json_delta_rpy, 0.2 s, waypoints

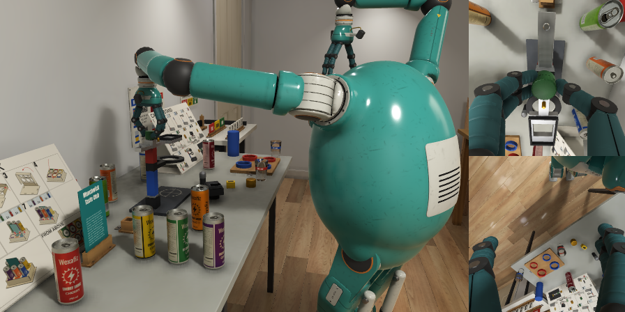R 243 -183 462, 0 0 -100, 0 100 0, 126, tips 0 -75 146, 12 74 147, -12 74 147. L 551 401 268, -1 3 -100, 83 56 1, 21, tips 0 18 145, 12 -19 146, -12 -22 146. Base. Camera -602 1010 523, 74 -62 -25, -64 -77 0

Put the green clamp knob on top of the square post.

{"right": {"position": {"x": 1.0, "y": -0.9, "z": 0.6}, "rotation": {"roll": 0.2, "pitch": 0.2, "yaw": 0.0}}, "left": {"position": {"x": 1.5, "y": -1.3, "z": 0.0}, "rotation": {"roll": -0.3, "pitch": 0.4, "yaw": -29.5}, "grip": 0.06, "thumb": {"thumb_x": 0.0, "thumb_y": -26.1, "thumb_z": -12.1}, "index": {"index_x": 0.0, "index_y": 21.8, "index_z": -9.0}, "middle": {"middle_x": 0.0, "middle_y": 23.7, "middle_z": -9.8}}, "base": {"forward": 0.3, "left": 0.5, "turn_left": 0.0}}
